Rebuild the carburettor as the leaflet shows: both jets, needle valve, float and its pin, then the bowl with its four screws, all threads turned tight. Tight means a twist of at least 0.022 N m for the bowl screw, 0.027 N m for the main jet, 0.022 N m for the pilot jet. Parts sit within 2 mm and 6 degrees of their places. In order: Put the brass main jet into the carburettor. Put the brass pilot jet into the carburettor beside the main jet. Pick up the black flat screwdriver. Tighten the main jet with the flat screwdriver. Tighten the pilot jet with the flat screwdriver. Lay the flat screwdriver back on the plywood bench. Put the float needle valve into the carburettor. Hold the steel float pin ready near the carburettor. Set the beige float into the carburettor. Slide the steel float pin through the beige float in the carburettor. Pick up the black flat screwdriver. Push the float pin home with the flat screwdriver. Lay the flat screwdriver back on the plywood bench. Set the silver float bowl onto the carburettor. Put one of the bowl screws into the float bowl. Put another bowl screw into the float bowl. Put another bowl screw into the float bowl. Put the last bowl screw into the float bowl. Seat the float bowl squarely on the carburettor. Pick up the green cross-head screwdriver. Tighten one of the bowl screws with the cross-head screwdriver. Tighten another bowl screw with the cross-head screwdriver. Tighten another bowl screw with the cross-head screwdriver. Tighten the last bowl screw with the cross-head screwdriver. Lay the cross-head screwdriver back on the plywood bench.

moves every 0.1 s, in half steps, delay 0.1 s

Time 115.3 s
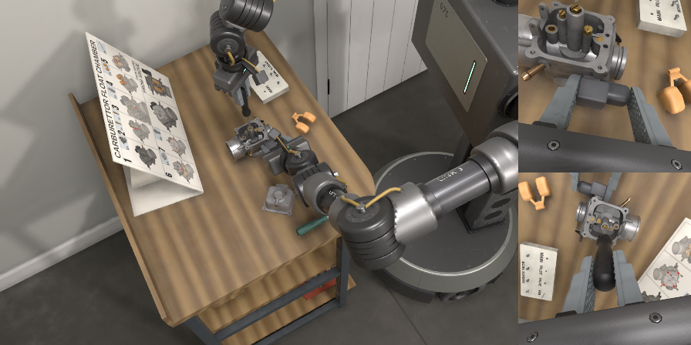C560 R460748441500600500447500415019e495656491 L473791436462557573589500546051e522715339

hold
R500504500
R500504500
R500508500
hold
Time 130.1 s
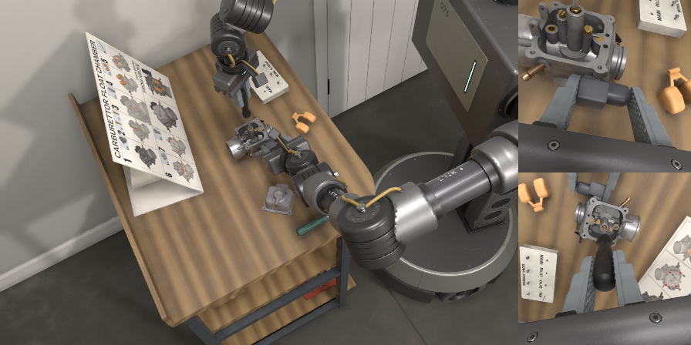C560 R460749441500600500445500417019e495656491 L473791436462557573589500546051e522715339

R500504500
R498506500
R500506500
hold
hold
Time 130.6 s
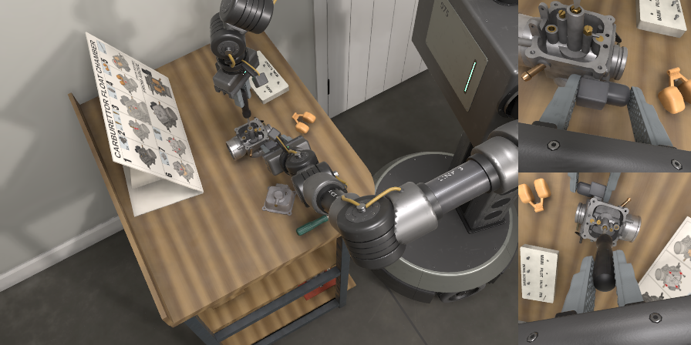C560 R460749441500600500445500417019e495656490 L473791436462557573589500546051e522715339

R498500500
R498496500
hold
R500498500
R500504500
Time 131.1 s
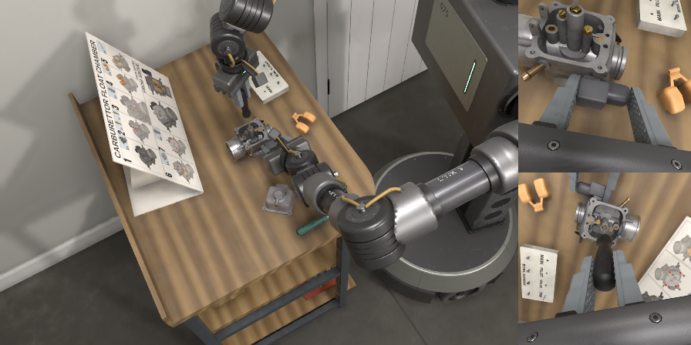C560 R460748441500600500445500417019e495656490 L473791436462557573589500546051e522715339

R500506500
R500506500
hold
hold
R500502500498544500500e486520512
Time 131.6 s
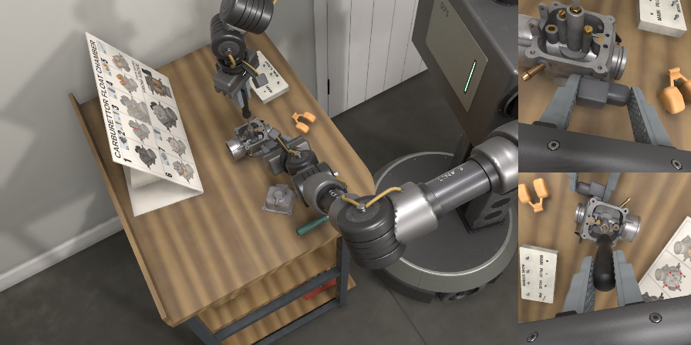C560 R460749441500600500445500417019e495657490 L473791436462557573589500546051e522715339

R500502500498588500500
R500502502498614500500e474538518
R500502502500618500500
R500502500500616498500e484524507
R500502500500616498500
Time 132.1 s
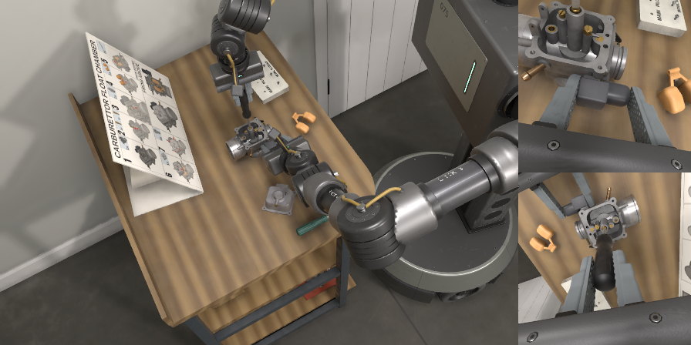C560 R460749441500600500401500487019e490663494 L473791436462557573589500546051e522715339

R500502500500616500500
R502502500500616500500e493514507
R500502500500618500500e502498502
R500502498500616500500
R500502498500616500500e502496498
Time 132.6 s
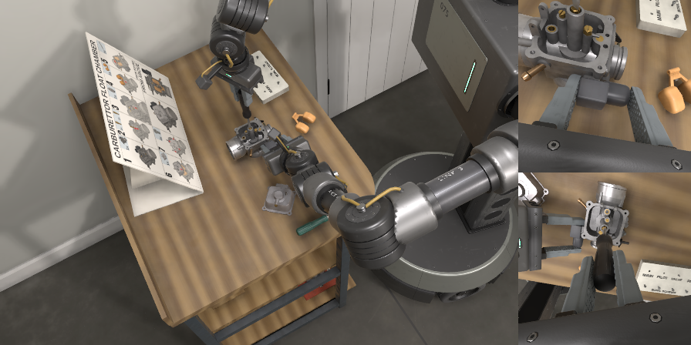C560 R460749441500600500427500568019e489665495 L473791436462557573589500546051e522715339

R500502498500616500500
R500502498500616500500e502496500
R500502498500618500500
R500502498500618500500e502496498
R500502500500610500500
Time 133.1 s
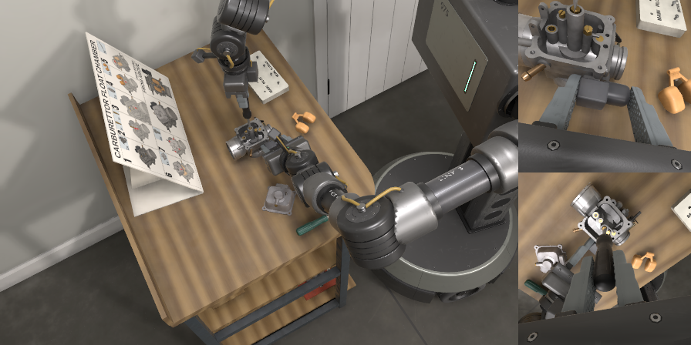C560 R460749441500600500526500597019e489666494 L473791436462557573589500546051e522715339

R500502500500572500500
R500502500500532500500
hold
R500500500
R500496500
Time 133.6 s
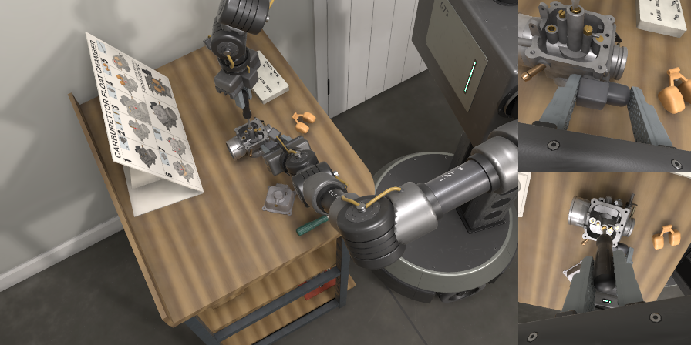C560 R460749441499600500555500583019e489666495 L473791436462557573589500546051e522715339

R498490500
hold
R500494500500492500500
R502498500500456500500e509484497
R502496500500416500500
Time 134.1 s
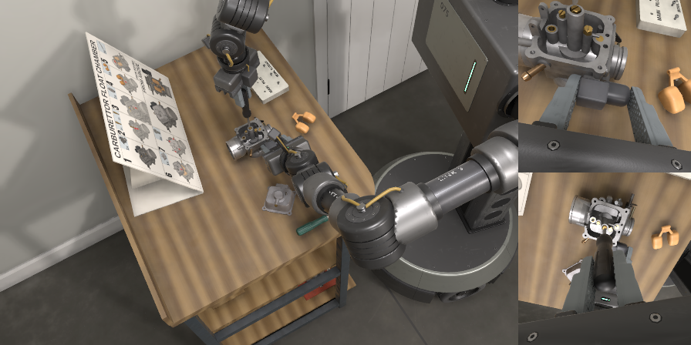C560 R460748441500600500546500589019e489665494 L473791436462557573589500546051e522715339

R500494502500390500500
R500494502500384500500
R498496502500382500500
R500496500500384500500
R500494500500384500500
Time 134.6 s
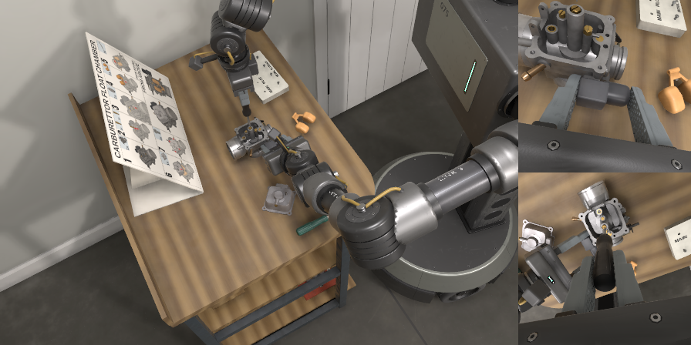C560 R460747441500600500454500589019e493659493 L473791436462557573589500546051e522715339

R498494502500384500500e511486498
R498496502500382500500
R498496502500384500500e502498502
R498494500500384500500
R498496500500384498500e498502502
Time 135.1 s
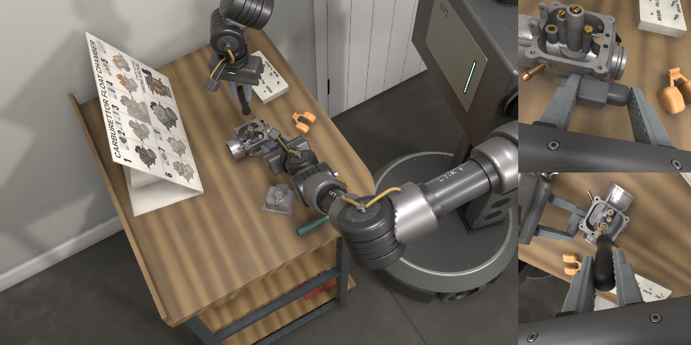C560 R460746441500600500401500511019e495656492 L473791436462557573589500546051e522715339

R498496500500384500500e500500498
R500496500500382500500e495506503
R498494500500382500500
R498494498500390500500
R498496500500428500500
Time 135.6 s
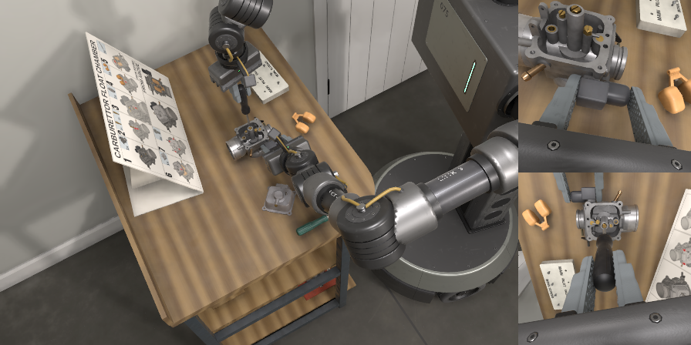C560 R459745441500600500435500424019e495655491 L473791436462557573589500546051e522715339

R500500500500468500500
hold
R500500500
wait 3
R500498500
hold
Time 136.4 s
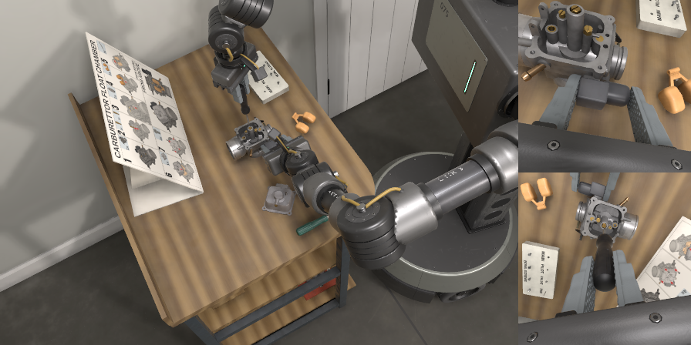C560 R459744441500600500446500416019e496655491 L473791436462557573589500546051e522715339

hold
hold
R500514500500502500500
R500526500500506500500
R500524500
hold
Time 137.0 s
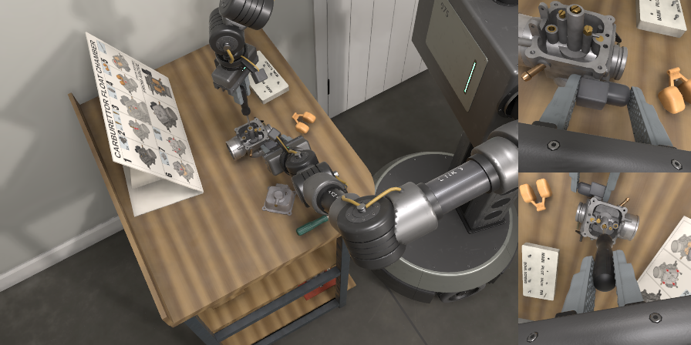C560 R460747441500600500444500417019e495657491 L473791436462557573589500546051e522715339

R500502500
R500502500
R500504500
R500504500
R500506500
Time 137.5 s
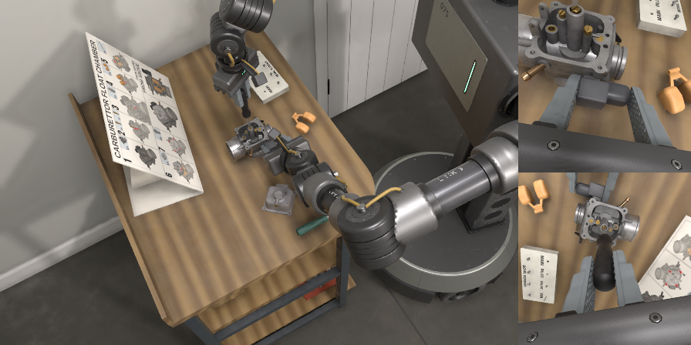C560 R460749441500600500444500417019e494657491 L473791436462557573589500546051e522715339

R500506500
R500506500
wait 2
R498500500
R498496500
hold
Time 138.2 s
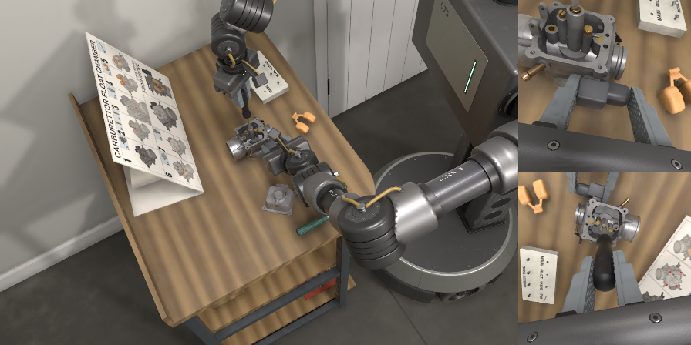C560 R460749441500600500444500417019e494657491 L473791436462557573589500546051e522715339

R500498500
R500504500
R500508500
hold
hold
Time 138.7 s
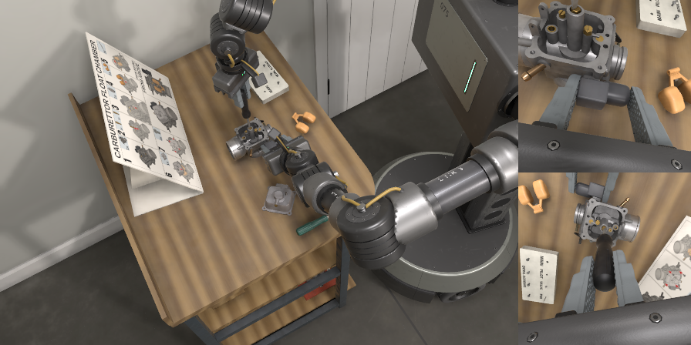C560 R459749441500600500444500417019e494657491 L473791436462557573589500546050e522715339

R500500500
R500496500
hold
R500498500
R500504500
R500508500
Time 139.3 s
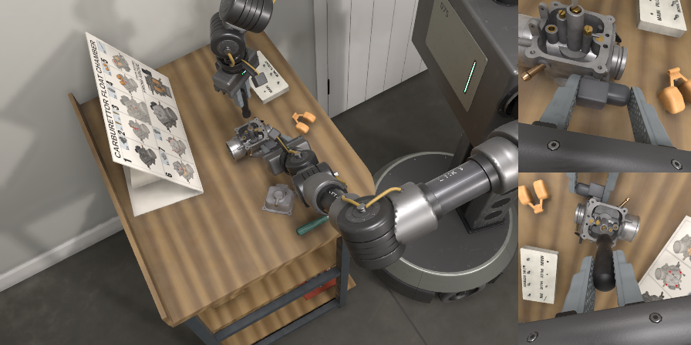C560 R460749441500600500444500417019e494657491 L473791436462557573589500546050e522715339

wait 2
R500500500
R500496500
hold
R500498500
R500504500
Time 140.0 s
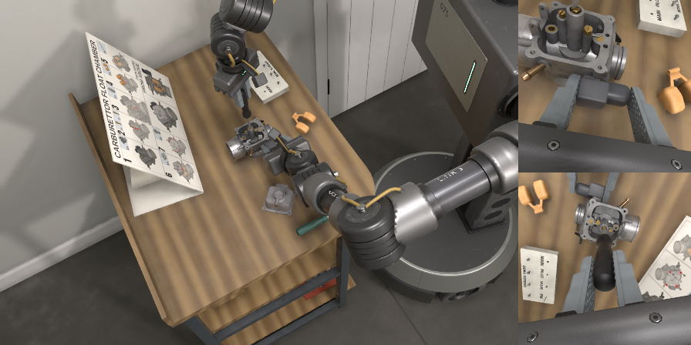C560 R460749441500600500444500417019e495657491 L473791436462557573589500546050e522715339

R500508500
hold
hold
R498500500
R496496501
hold
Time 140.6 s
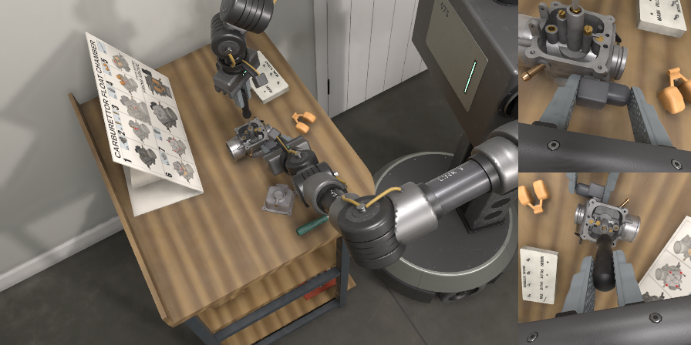C560 R460749441500600500444500417019e494657491 L473791436462557573589500546050e522715339

R498498500
R500504500
R500508500
hold
hold
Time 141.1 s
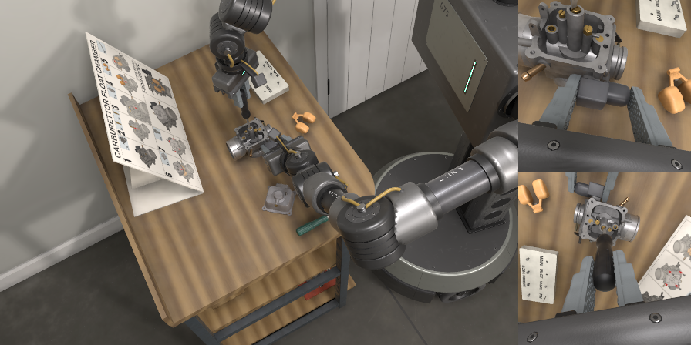C560 R459749441500600500444500417019e494657491 L473791436462557573589500546050e522715339

R502500500
R502494500
R502482500
R500470500
R500476500
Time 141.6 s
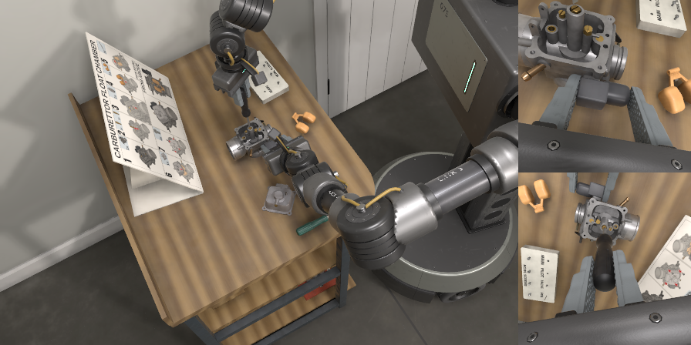C560 R460746441500600500444500417019e495656491 L473791436462557573589500546050e522715339

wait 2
R500500500
hold
R500506500
R500518500500502498500
R500522502
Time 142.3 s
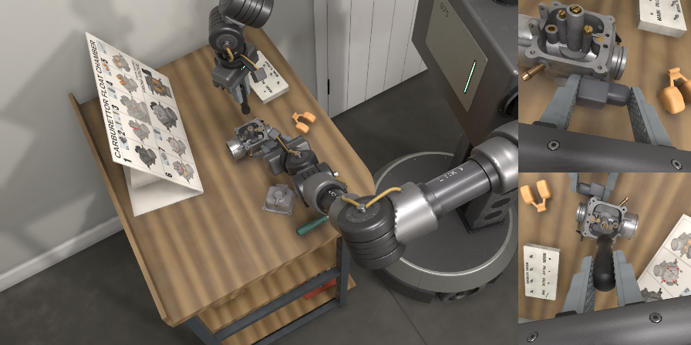C560 R460745441500600500444500417019e495656491 L473791436462557573589500546050e522715339

hold
R500504500
R500502500
R500504500
R500504500
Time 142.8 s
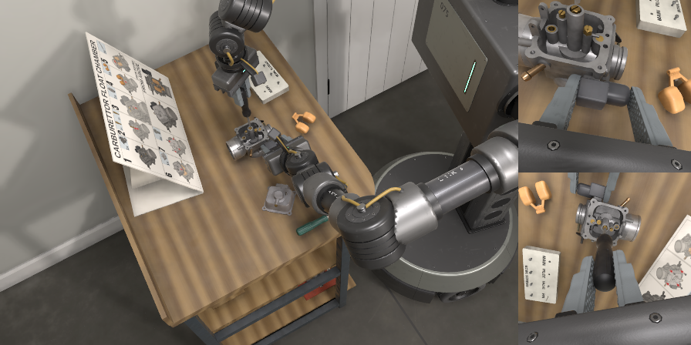C560 R460748441501600500443500418019e494657491 L473791436462557573589500546050e522715339

R500504500
R500506500
R500506500
R500504500
hold
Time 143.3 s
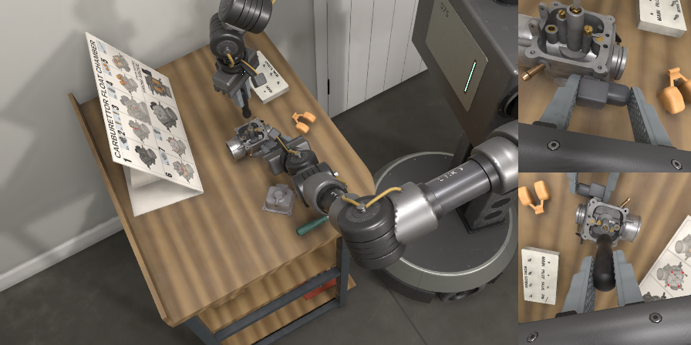C560 R460749441501600500443500418019e494657491 L473791436462557573589500546050e522715339

hold
R498500500
R498496500
hold
R500498500
R500504500
R500506500
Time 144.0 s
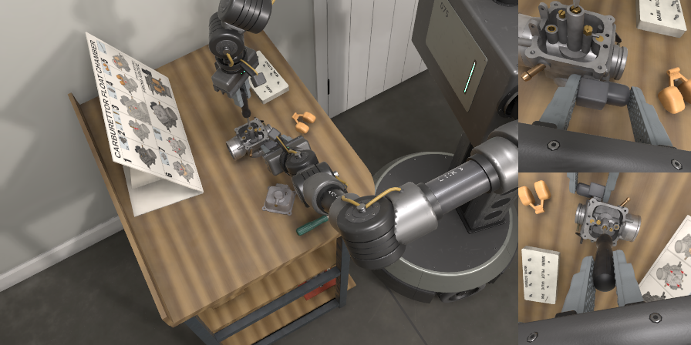C560 R459749441501600500443500418019e494657491 L473791436462557573589500546050e522715339

R500506500
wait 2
R500500500
R498496500
hold
R500498502
R500504502
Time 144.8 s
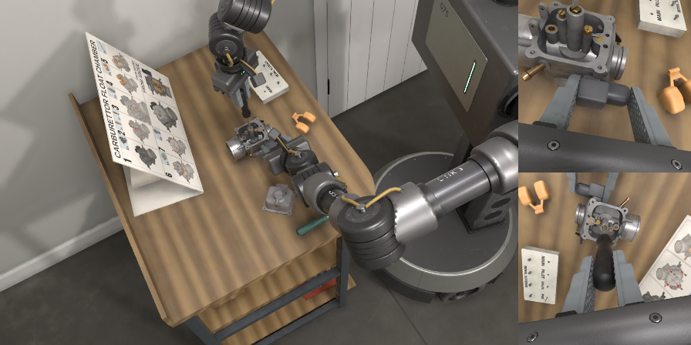C560 R459749441501600500443500418019e494657491 L473791436462557573589500546050e522715339

R500506500
hold
hold
R500502500
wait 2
R500502500500544500500
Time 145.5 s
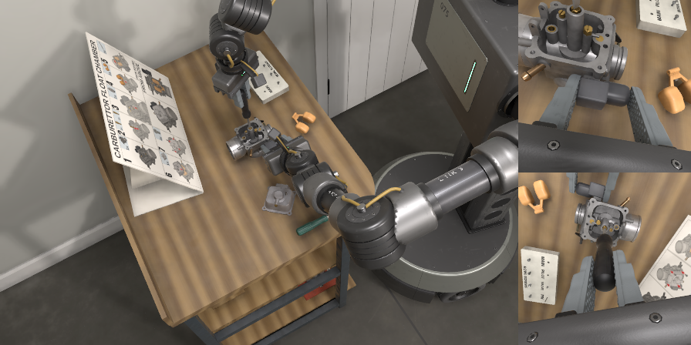C560 R459749441501600500443500418019e494658491 L473791436462557573589500546050e522715339

R502502500502588500500
R502502500500616500500
R500502500500620500500
R500502502500620500500
R500502500500620500500
